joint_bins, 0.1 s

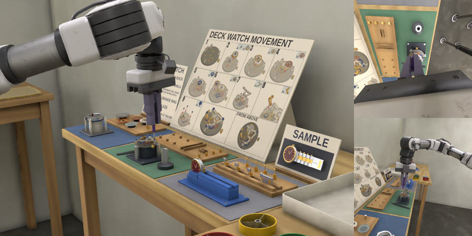R joints 34 106 -90 110 -75 85 135, 671 170 941, 0 0 -100, -87 -50 0, 8. Torso joints 609. Base. Camera 370 -1132 1281, 26 93 -25, 96 -28 -5

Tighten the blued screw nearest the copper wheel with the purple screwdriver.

128 129 129 128 129 128 132 1 128 128 128 128
